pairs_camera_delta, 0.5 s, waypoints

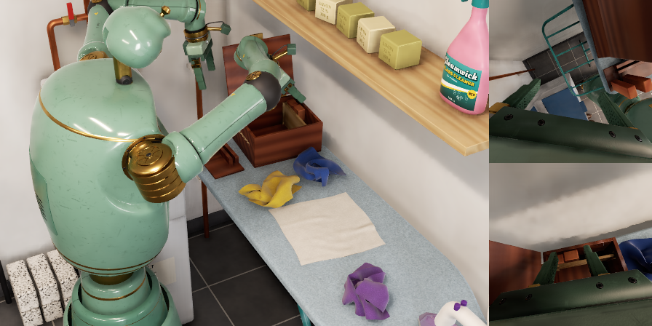R 148 -198 1994, 63 45 63, 39 52 -76, 49. L -112 -258 2069, 18 82 54, -18 57 -80, 110. Base. Camera 2016, -1 -82 -58

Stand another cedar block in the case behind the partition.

R: position x=-117 y=+32 z=-53 rotation rx=-0.2 ry=-27.2 rz=-18.8 | L: position x=+0 y=+0 z=+0 | base forward=+0 left=+0 turn_left=+0.0
